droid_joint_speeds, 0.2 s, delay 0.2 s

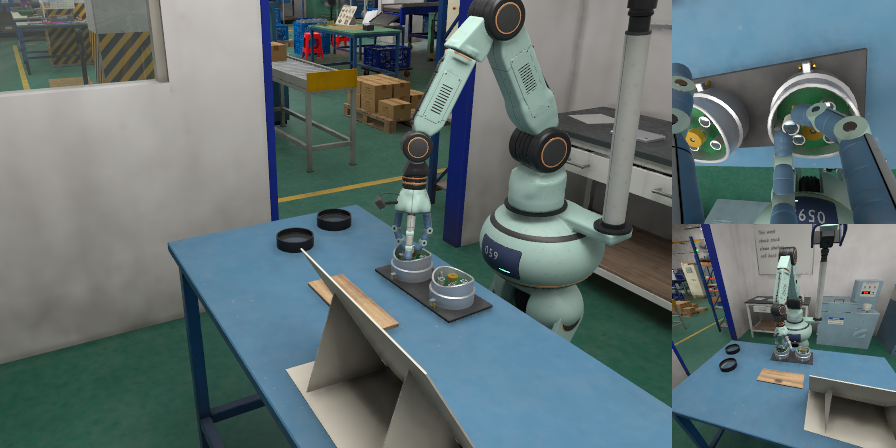R joints 8 18 130 24 24 100, 383 -14 104, 11 14 -98, -62 -76 -18, 65, tips 0 -89 145, 14 8 148, -15 8 148. Torso joints 312. Base. Camera 1201 1089 749, -44 -81 -39, -88 48 0

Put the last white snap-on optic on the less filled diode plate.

[0.00, 0.00, 0.00, 0.00, 0.00, 0.00, 0.56, 0.000, 0.000, 0.000, 0.000, 0.000, 0.000, 0.000, 0.000, 0.000, 0.000, 0.000, 0.000, 0.00]
